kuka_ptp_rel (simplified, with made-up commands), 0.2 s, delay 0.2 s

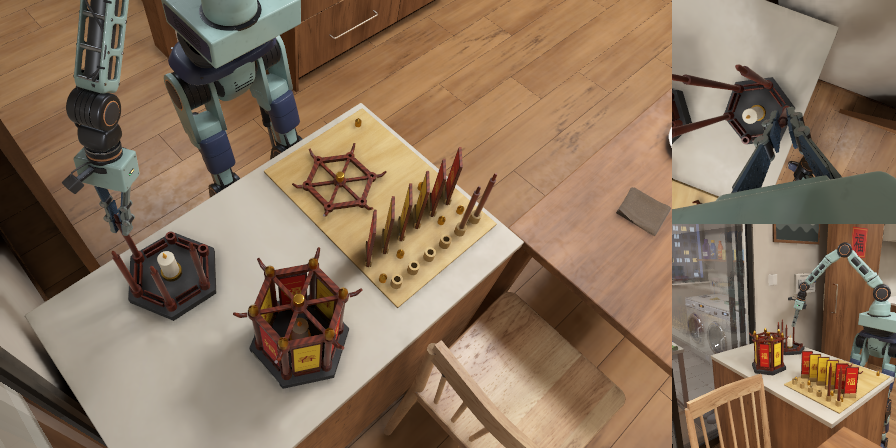R joints 62 39 3 100 -1 27 -5, 319 -499 178, 14 -20 -97, -82 -58 1, 13. Torso joints 437. Base. Camera 1043 -599 1190, -37 37 -85, 66 75 4

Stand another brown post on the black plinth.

PTP_REL {A1 0.05, A2 -0.09, A3 0.04, A4 0.07, A5 0.02, A6 0.04, A7 -0.03}
GRIP(33.8)
